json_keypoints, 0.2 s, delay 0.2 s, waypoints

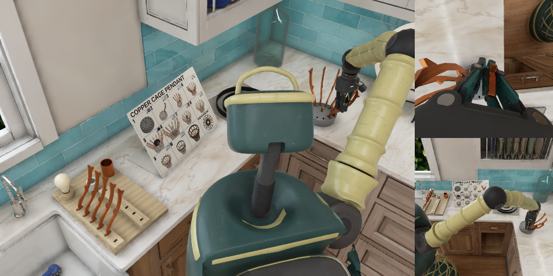R 716 -659 140, -5 -1 -100, -21 98 0, 5. Base. Camera -445 258 1143, 72 -19 -66, -24 -97 1
{"arm": {"points": [721.8, -657.6, 259.9, 718.6, -671.4, 140.1, 713.4, -646.6, 140.0]}, "base": [0.0, 0.0, 0.000]}

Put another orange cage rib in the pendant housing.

{"arm": {"points": [722.5, -657.5, 260.0, 721.7, -684.9, 140.2, 710.3, -632.9, 140.2]}}
